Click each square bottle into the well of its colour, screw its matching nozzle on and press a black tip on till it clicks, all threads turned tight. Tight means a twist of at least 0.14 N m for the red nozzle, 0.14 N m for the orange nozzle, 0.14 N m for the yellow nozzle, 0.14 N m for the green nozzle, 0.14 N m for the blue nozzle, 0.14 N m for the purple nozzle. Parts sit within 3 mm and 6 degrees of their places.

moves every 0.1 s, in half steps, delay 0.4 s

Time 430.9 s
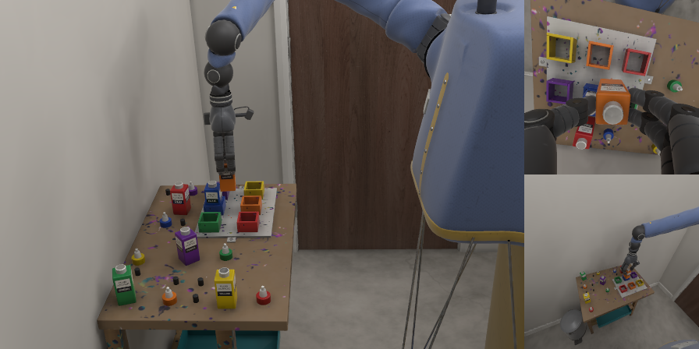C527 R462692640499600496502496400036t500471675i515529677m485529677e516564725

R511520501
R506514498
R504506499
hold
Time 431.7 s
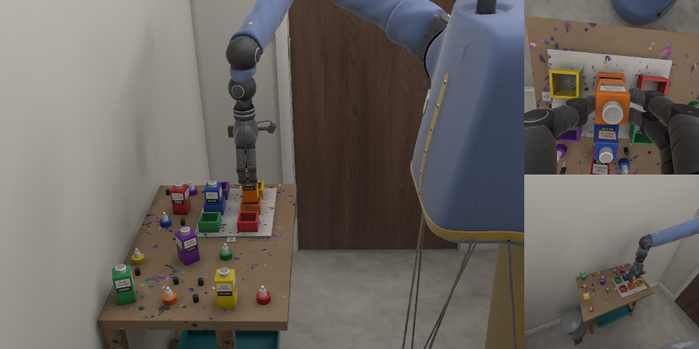C527 R475705646500600496495496400037t500470676i515530678m485530678e521573735

R499506498
R501510497502502499500
R503516497500502500500
R501518497500504500500
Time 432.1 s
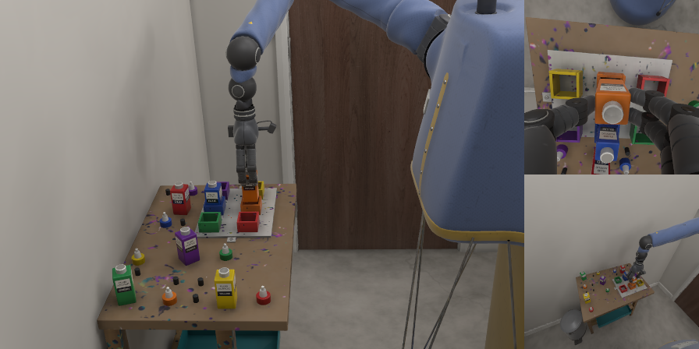C527 R475705646500600496493496400037t500470676i515530678m485530678e521573735

R502522499500504500500
R501524497500504500500e494536508
R503522497500506500500e495546510
R503520497e497540511
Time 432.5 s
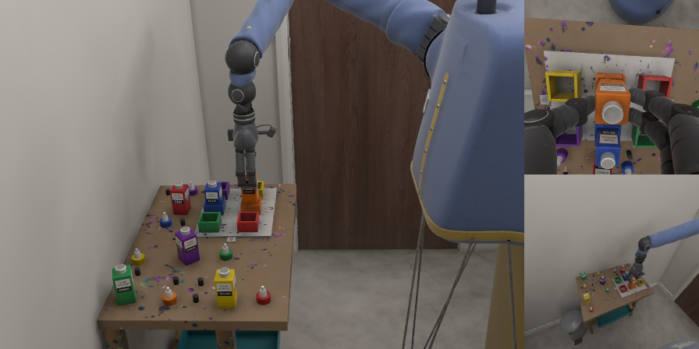C527 R475709646501600496490496401037t500470676i515530678m485530678e520576735

R503518497e498530507
R504520499501502502500e501524508
R504524499e497524503
R504530499e497520505
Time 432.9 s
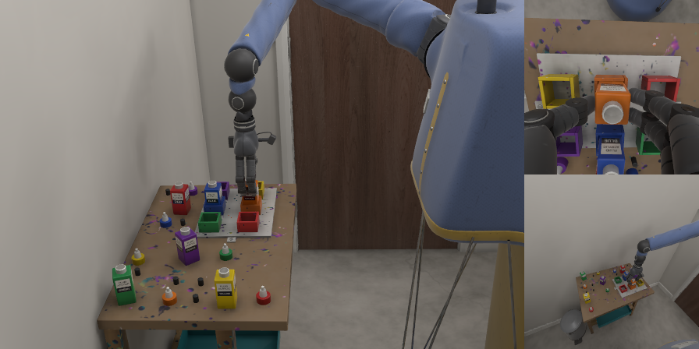C527 R475715646501600496487496401037t500470676i515530678m485530678e518582736

R504530499
hold
hold
R504522499t500518495i500486497m500486497
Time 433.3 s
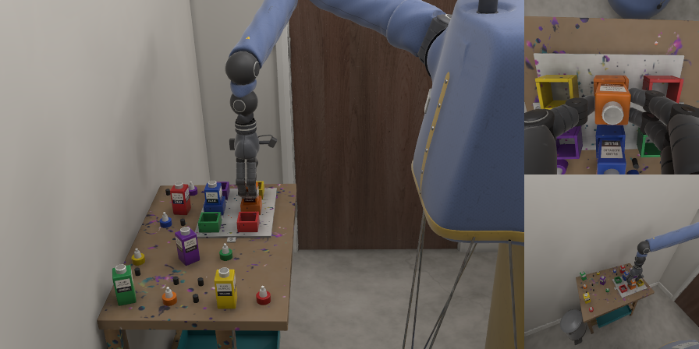C527 R475716646499600496487496401037t500470675i515530677m485530677e518584736

R502514499t500500501i500499500m500499500
R501504497t500498500i500501500m500501500
R501494497t500497500i500502500m500502500
R503478497t500497499i500503500m500503500
R503462497t500492500i500508500m500508500
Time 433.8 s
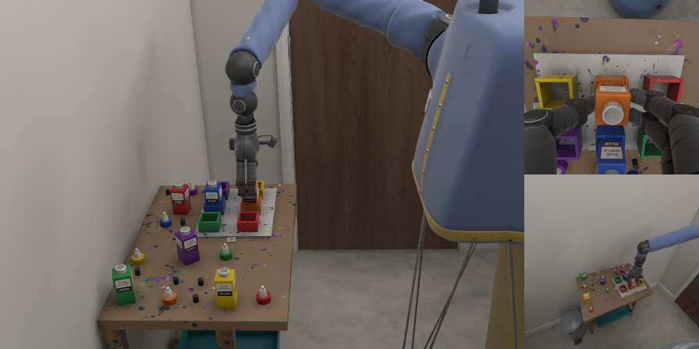C527 R475716646500600496487496401038t500470675i515530677m485530677e518584736

R495448497t500487500i500513500m500513500
R479446500t500488501m500511500e511468501
R444460503500502500500e496476489
R410478508e477490474
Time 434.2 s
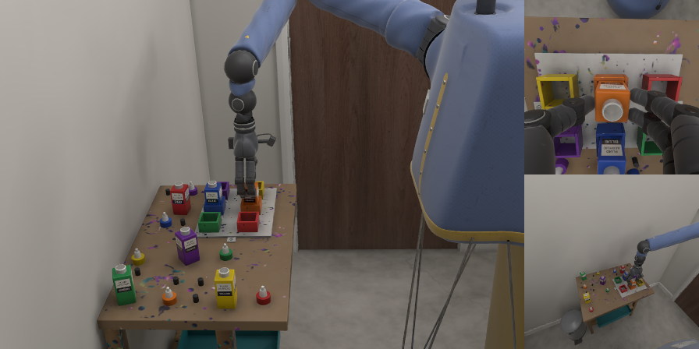C527 R474712646500600496487496401047t500465675i515534678m485535678e519583736

R394488511502504499500e466498467
R392490510502504499500e464500466
R394490509501504502500e465502465
R394488511501504502500e461502458
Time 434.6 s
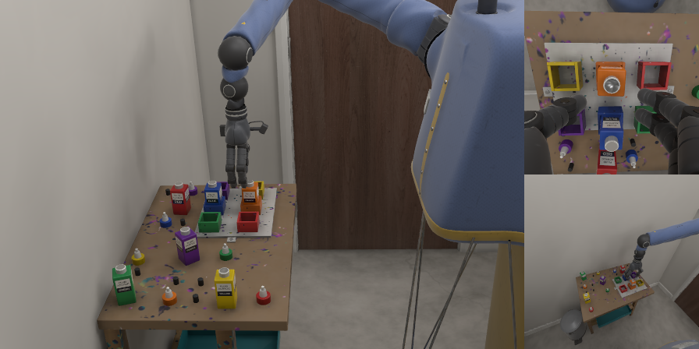C527 R463704647500600496486496401069t500454676i515545677m485545678e518577734

R394490511503504503500e458504455
R398496510503504503500e457508453
R422506506e465514463
R451514503501502502500e475518476
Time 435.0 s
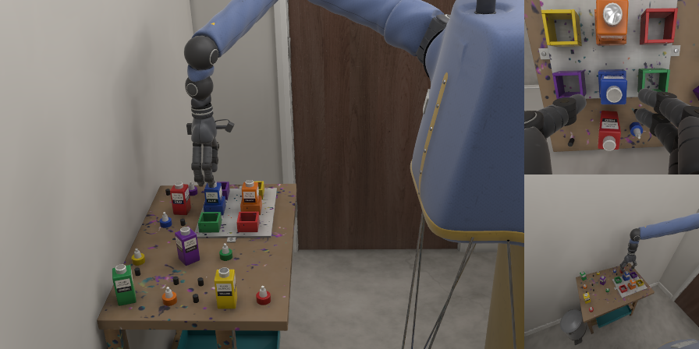C527 R440703650501600496483497402069t500453676i515545677m485545678e510577725

R476516504
R492516501
R499508498
hold
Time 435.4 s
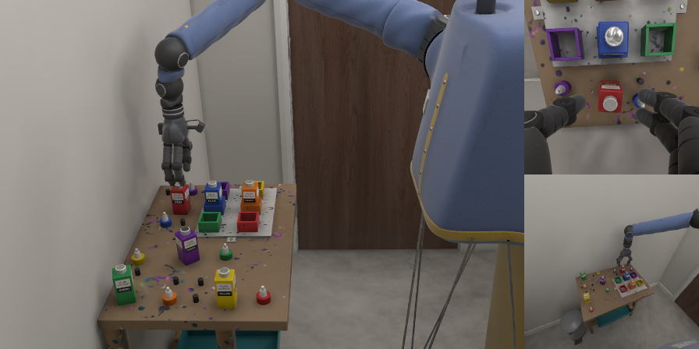C527 R424703652501600497481497402069t500453676i515545677m485545678e504577718

hold
hold
R504522499t500504500i500496500m500496500
R504546499500498500500t500512500i500488500m500488500
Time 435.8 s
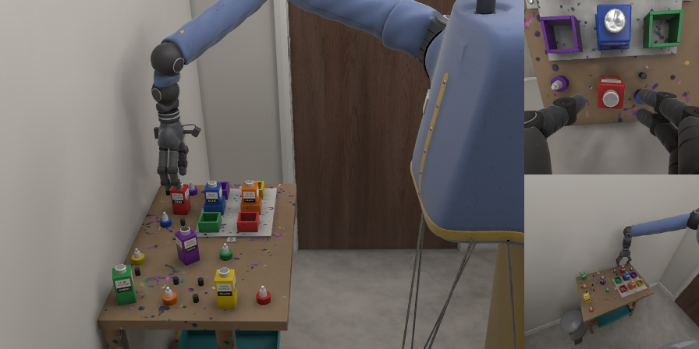C527 R422706652500600497481497402069t500453676i515545677m485545678e502580717

R504550499
R501536497t500512500i500489500m500488500
R501522497t500512500i500489500m500488500e492514494
R503512497t500503500i500498500m500498500
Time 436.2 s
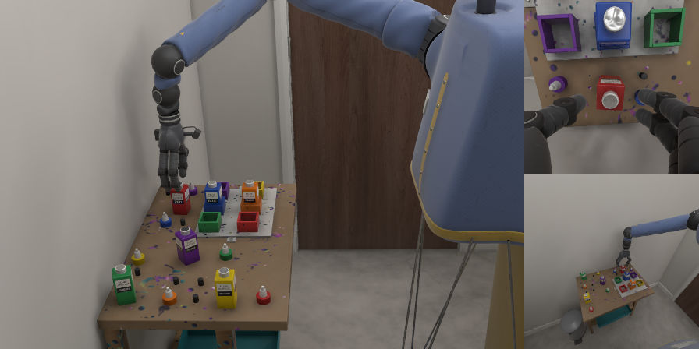C527 R422711652500600497481497402062t500457676i515542678m485542678e501583717

Rt500512496i500491498m500491498
Rt500525490i500482494m500482494
Rt500533485i500475491m500475491
hold
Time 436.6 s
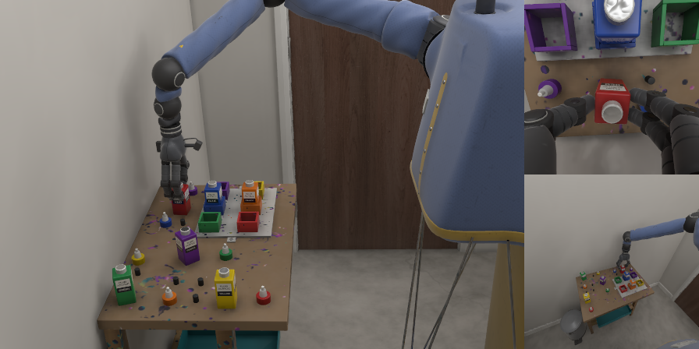C527 R422717652500600497481497402040t500468677i515531678m485531678e499585716

Rt500533486i500474491m500473491
Rt500532487
hold
hold
hold
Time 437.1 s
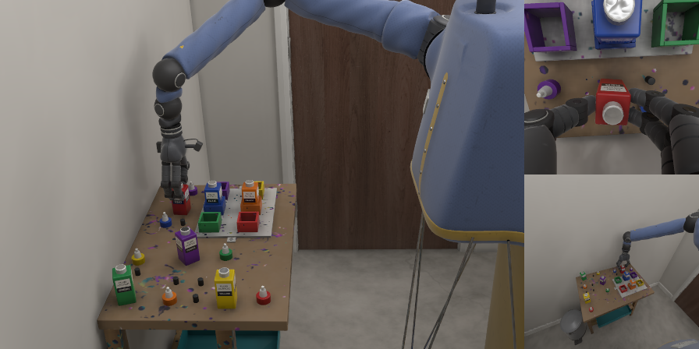C527 R422718652500600497481497402036t500471675i515530677m485529677e500586716

R503484497500498500500
R507468496500494500500
R516448491501488502500
R525432486501478502500
R537416477500466500500e516448499
R547410470499456498500e520438498
R556410465499448498500
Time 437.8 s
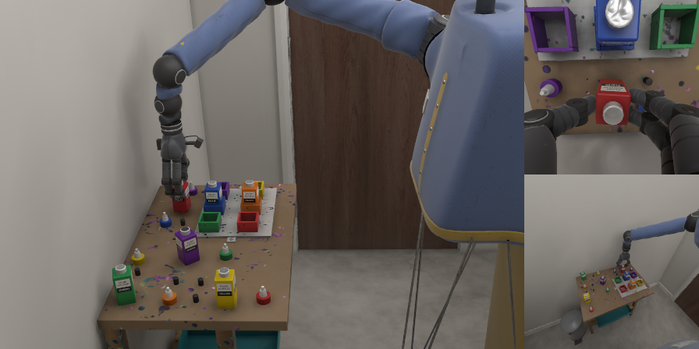C527 R423713652500600497486497401036t500471675i515530677m485529677e501583717

R564418463499440498500
R574442455499430498500
R583468450499422498500e512462492
R586500449501416497500e502474487
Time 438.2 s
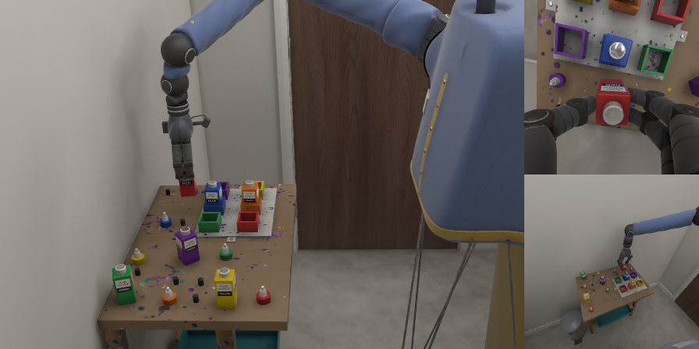C527 R432695646500600497516497401036t500471675i515530677m485529677e507570718

R588522446499416498500e493490484
R588540446499416498500e486502482
R586542449499418498500e482504478
R579542453499426496500e478510478
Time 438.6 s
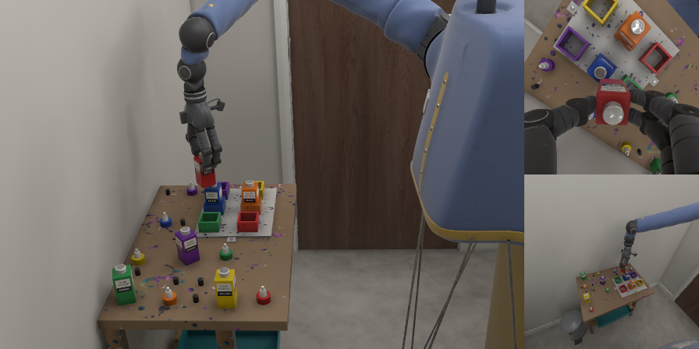C527 R448688637502600498565497424036t500471675i515530677m485529677e510561717

R569540459499438498500e478512478
R546536472499458498500e480516483
R527530485499476498500e485518492
R510520492
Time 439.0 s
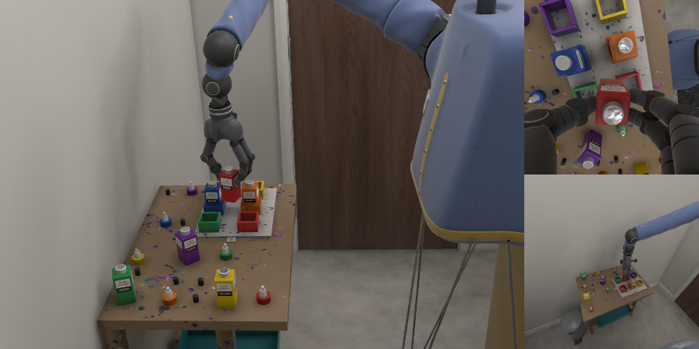C527 R464696628504600500595497468036t500471675i515530677m485529677e508561714

R505514496500498500500
hold
hold
hold
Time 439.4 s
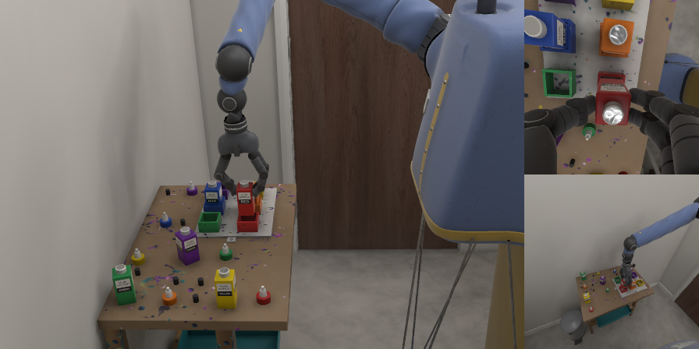C527 R472704623505600501600495495036t500471675i515530677m485530677e503563709

hold
R502498499498502501500
R502500499498506501500
R502506499499506503500
R501510497
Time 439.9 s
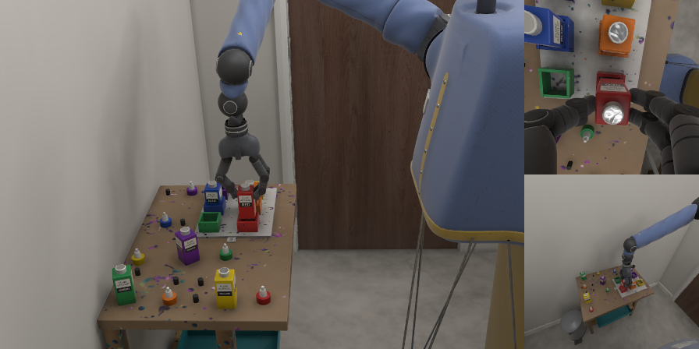C527 R472705623505600501600495495037t500471675i515530677m485530677e502564709

R501516497
R501520497500502500500
R504522499500504500500
R504524499500506500500
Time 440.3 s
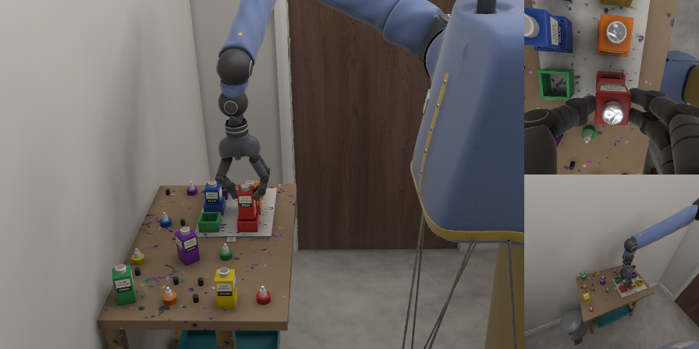C527 R472707623504600499600496492037t500471675i515530677m485530677e502566710

R501520497
R501518497500504500500
R503520497
R504522499e495534510
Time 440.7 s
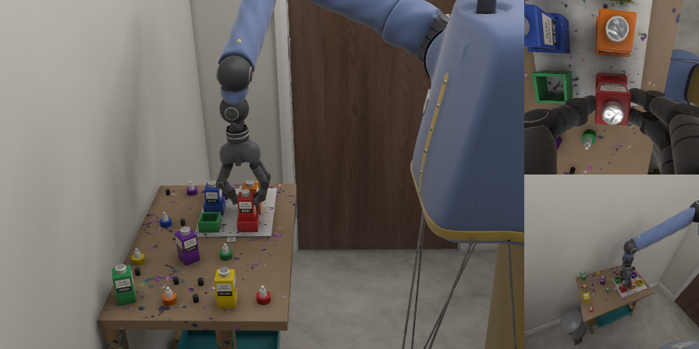C527 R472711623504600499599496491037t500471675i515530677m485530678e501569710

R504524499e495546516
R504530501e494550515
R504532501e494538508
Re495528504
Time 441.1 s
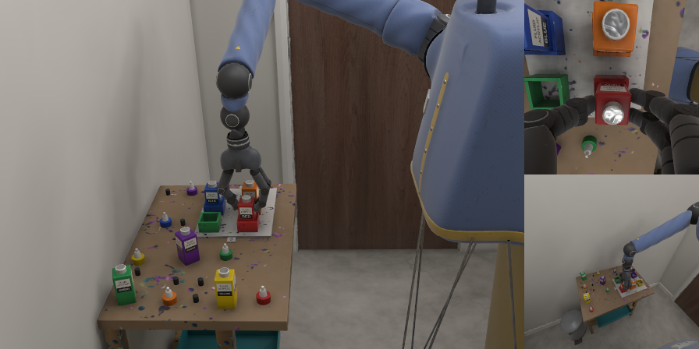C527 R472715623504600499599496488037t500471675i515530677m485530677e499573710

hold
hold
R504522499t500517495i500486497m500486497
R504514499t500499500i500499500m500499500
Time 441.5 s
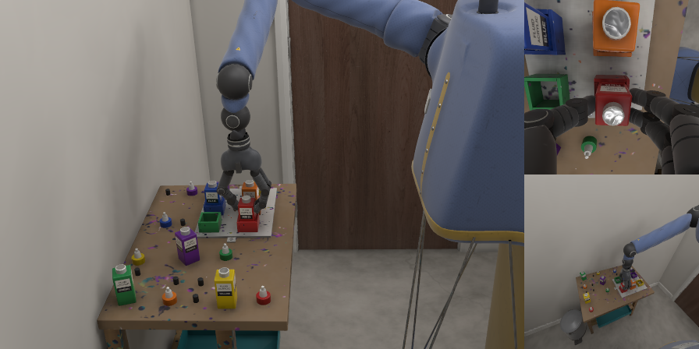C527 R472716623503600499599497488037t500471675i515531676m485531677e499577712

R504504499t500498500i500501500m500501500
R503494497t500497500i500502500m500502500
R503478497t500497500i500503500m500503500
R503462497t500491500i500508500m500507500
R500444494t500486501i500513501m500512500
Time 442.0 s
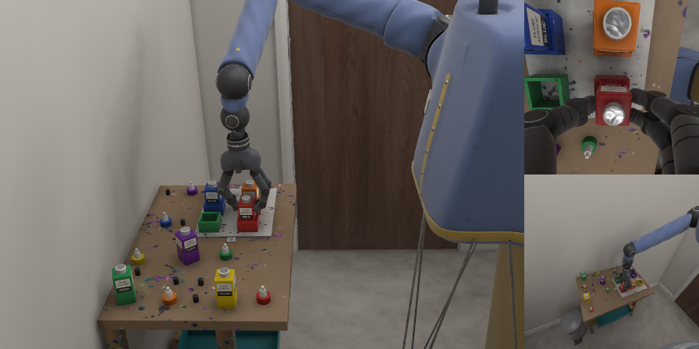C527 R472716623504600499599496488040t500470675i515532677m485532677e500577712

R492438488500494500500i500510501e511462494
R469452470500482500500
R448474450502472499500t500497501m500502501
R436490439502466499500
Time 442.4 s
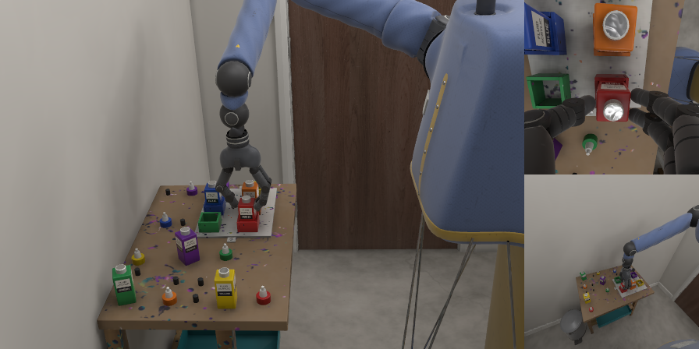C527 R472711623504600499599496488051t500463675i515537677m485537677e501573713

R433494438501466502500
R437494441499466503500e465494431
R439494442499466503500e466494429
R438494440501464502500e468494426
